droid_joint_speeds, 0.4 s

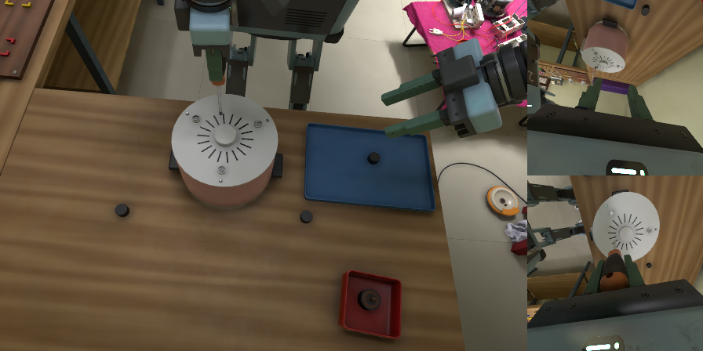R joints 130 33 -83 124 -69 95 -4, 346 -103 302, 0 0 -100, 99 12 0, 33. L joints 112 63 -73 117 123 -68 -37, 425 166 323, 1 -71 -71, 100 1 1, 46. Torso joints 443. Base. Camera 718 -32 730, -40 4 -92, -7 100 7

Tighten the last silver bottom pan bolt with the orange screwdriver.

[-0.22, -0.22, 0.21, -0.10, -0.11, 0.16, -1.90, 1.00, -0.01, 0.00, 0.00, 0.00, 0.00, 0.00, 0.00, 0.58, 0.002, 0.000, 0.000, 0.000]
